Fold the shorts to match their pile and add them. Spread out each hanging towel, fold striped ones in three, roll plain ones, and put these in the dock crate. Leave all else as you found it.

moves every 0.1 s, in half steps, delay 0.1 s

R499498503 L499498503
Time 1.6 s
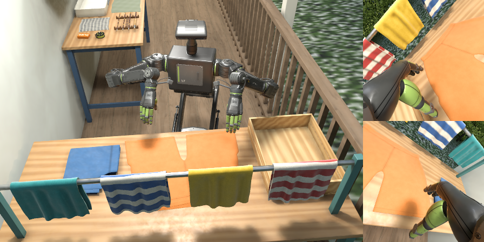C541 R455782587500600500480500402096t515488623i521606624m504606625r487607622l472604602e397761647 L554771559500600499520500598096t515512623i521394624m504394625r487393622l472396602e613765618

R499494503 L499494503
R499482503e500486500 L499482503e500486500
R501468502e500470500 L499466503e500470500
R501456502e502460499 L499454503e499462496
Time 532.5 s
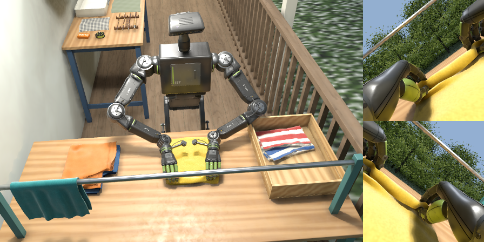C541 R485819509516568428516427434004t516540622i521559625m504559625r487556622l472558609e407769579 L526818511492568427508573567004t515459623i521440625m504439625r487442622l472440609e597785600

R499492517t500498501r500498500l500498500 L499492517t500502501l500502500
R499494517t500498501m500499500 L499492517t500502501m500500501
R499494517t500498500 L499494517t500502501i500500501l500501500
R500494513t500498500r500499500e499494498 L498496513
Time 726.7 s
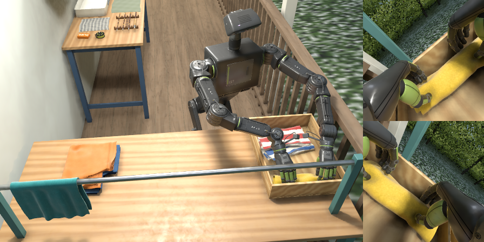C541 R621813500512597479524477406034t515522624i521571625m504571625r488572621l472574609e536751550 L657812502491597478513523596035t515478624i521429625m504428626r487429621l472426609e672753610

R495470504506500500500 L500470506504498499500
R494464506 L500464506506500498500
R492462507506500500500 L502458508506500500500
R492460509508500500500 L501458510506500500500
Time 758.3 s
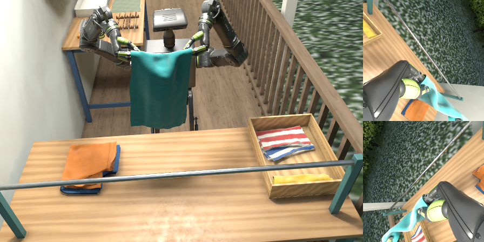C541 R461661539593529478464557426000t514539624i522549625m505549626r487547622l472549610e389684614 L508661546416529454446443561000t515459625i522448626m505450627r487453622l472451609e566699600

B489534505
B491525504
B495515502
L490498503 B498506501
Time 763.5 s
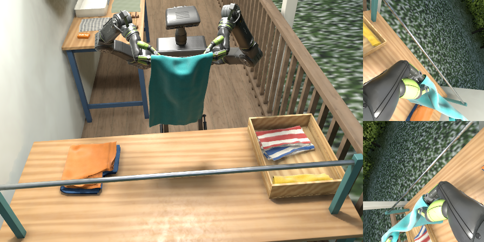C541 R474666534593528476463555425000t514539624i522549625m505549626r487547622l472549610e402687614 L522666540416528454447444564000t515459625i522448626m505450627r487453622l472451609e580704603

R505522469 L508522464496502499500
R505522469498504501500 L510522464496502499500
R505522469496504499500 L510522464496504499500
R503524470 L510524464
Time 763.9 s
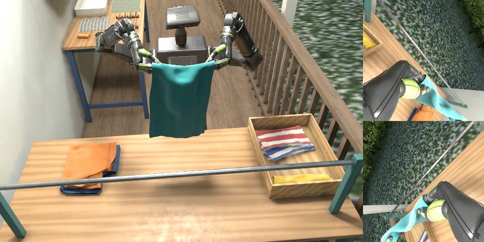C541 R475672526592527472462553425000t514539624i522549625m505549626r487547622l472549610e403689611 L524672530415527456448447567000t515459625i522448626m505450627r487453622l472451609e580709600

R503524470497504499500e507508487 L508524464498502501500
R503524470496504501500e509506489 L504526465496502499500
R503524470496504501500e508510485 L504526467496502499500
R503526470496504499500e507512483 L506526467496502501500
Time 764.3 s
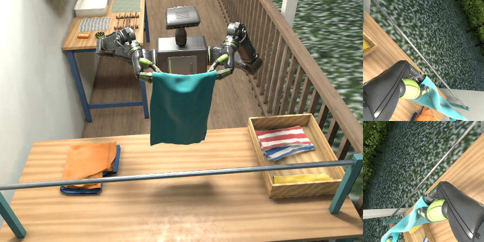C541 R476678519591527470460552425000t514539624i522549625m505549626r487547622l472549610e404691608 L525678523414527457449448569000t515459625i522448626m505450627r487453622l472451609e580713599

R503526470 L506526465496504501500
R503528468496502499500 L504528465496502499500
R503526468 L503526468496500499500
R503528470496500499500 L501530468496500499500
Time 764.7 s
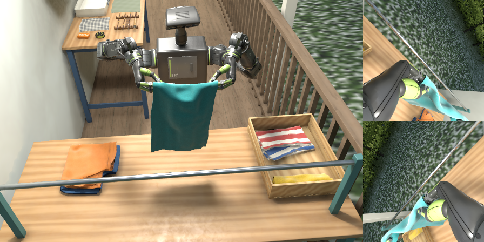C541 R476684512591526468459550424000t514539624i522549625m505549626r487547622l472549610e405694605 L526684514413526458451450571000t515459625i522448626m505450627r487453622l472451609e579718597

R501528470494500500500 L503528468496500499500
R501530470 L503530468494500500500t506460477
R501532470496500499500 L503530470
R503530470494500500500 L505532469496498501500e499518496
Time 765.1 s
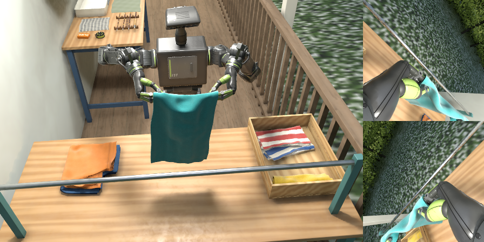C541 R477691504591524467459548422000t514539624i522549625m505549626r487547622l472549610e407699601 L526691507413524457451452573000t515459625i522448626m505450627r487453622l472451609e578722595

R501530470494500500500 L504530472494498500500
R502532472496502499500 L504532472
R502532472496502499500 L504534472496500499500
R504532472496500499500 L502534472496500499500
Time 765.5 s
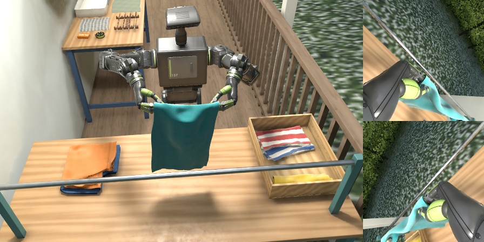C541 R477698497591523466459545421000t514539624i522549625m505549626r487547622l472549610e408703597 L527698499413523456450455574000t515459625i522448626m505450627r487453622l472451609e578726594

R502532472496500499500e516518483 L502532474496500499500
R502534472496500499500 L502532474496500499500
R502534474494500500500 L501532475494500502500
R502534474 L502534474
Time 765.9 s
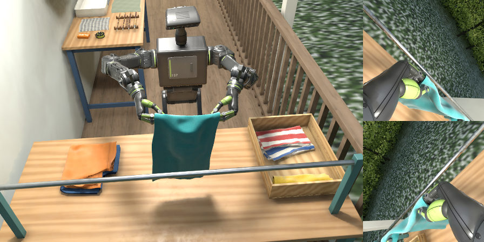C541 R478706490591522466460543419000t514539624i522549625m505549626r487547622l472549610e410708594 L527706493413522455451457576000t515459625i522448626m505450627r487453622l472451609e576731593

R502532474496500499500 L503534476496498499500
R502526479 L503526482
R500518487496502501500 L501520489497500499500
R501506496 L501508496
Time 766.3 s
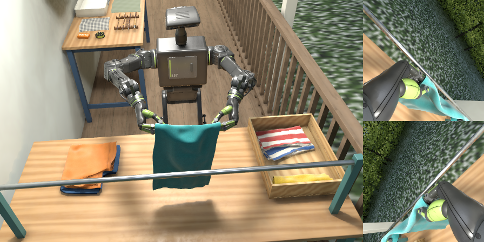C541 R478712485591521465459541418000t514540624i522549625m505549626r487547622l472549610e413712591 L528712488413521455450459576000t515459625i522448626m505450627r487453622l472451609e574734592

hold
hold
hold
hold
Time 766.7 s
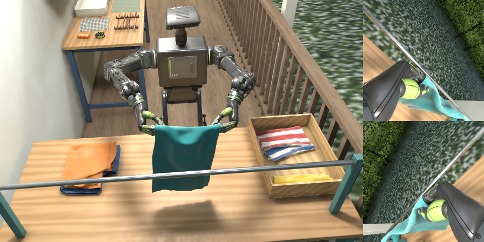C541 R478712485591521464459540418000t514540624i522549625m505549626r487547622l472549610e413712591 L528713488413521455450459577000t515459625i522448626m505450627r487453622l472451609e574734592

hold
L497496503
hold
L499498504
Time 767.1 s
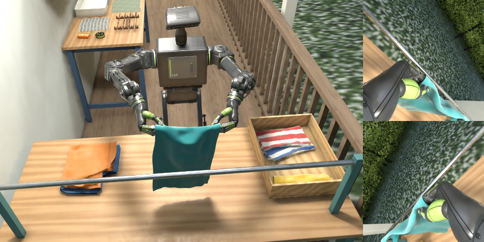C541 R478713485591521464459540418000t514540624i522549625m505549626r487547622l472549610e413712591 L527712487413521455450459577000t515459625i522448626m505450627r487453622l472451609e574734592

hold
hold
hold
hold
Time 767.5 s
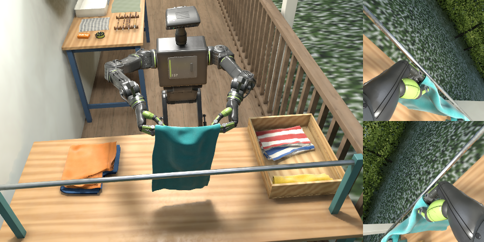C541 R478713485591521464459540418000t514540624i522549625m505549626r487547622l472549610e413712591 L527713488413521455450459577000t515459625i522448626m505450627r487453622l472451609e574734592

hold
hold
hold
R499508504502500499500 L503506503
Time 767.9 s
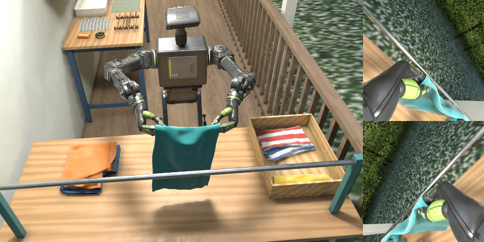C541 R478713485591521464459540418000t514540624i522549625m505549626r487547622l472549610e413712591 L527713488413521455450459577000t515459625i522448626m505450627r487453622l472451609e574734592

R499520504 L506518505
R499532503502498499500 L508534504503500501500
R499540504504498499500 L506542505504500501500
R500544508506500500500 L502544508504500501500
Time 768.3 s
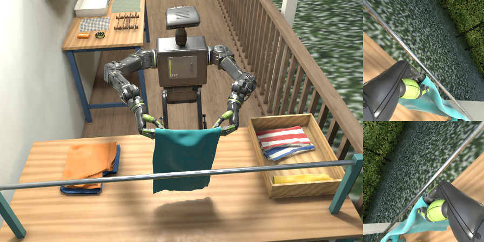C541 R478719485592521466460543419000t514540624i522549625m505549626r487547622l472549610e411715590 L528720488413522455450458576000t515459625i522448626m505450627r487453622l472451609e576739593

R498544513508500500500e490510501 L502544512507500502500e513522507
R498540521508500500500e485504505 L500540521509500501500
R499536530509500501500 L499534530508500500500
R499534536509500501500 L499536536510500499500
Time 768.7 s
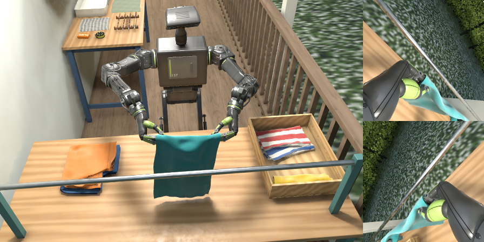C541 R477729488591524467459548422000t514539624i522549625m505549626r487547622l472549610e407716592 L529729491413524456450453573000t515459625i522448626m505450627r487453622l472451609e581744595

R499532538509498501500 L497534539511500501500
R498530540511498501500 L497528539511500501500
R498528540511500501500 L498526540511500501500
R499524542511500501500 L497524543511502501500
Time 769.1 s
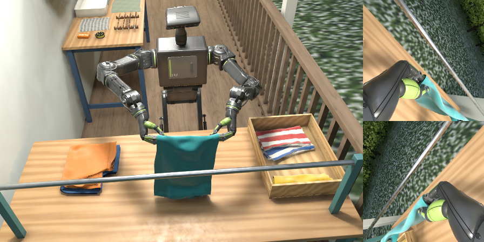C541 R477736496591526469459553426000t514539624i522549625m505549626r487547622l472549610e401716595 L528736499413527458450447569000t515459625i522448626m505450627r487453622l472451609e586749598

R499522544511500501500 L499524542509502501500
R499524544509498501500e481492514 L497524543509500501500
R499526542509498501500 L499526542509500501500
R499526542508500500500 L499526542508502500500
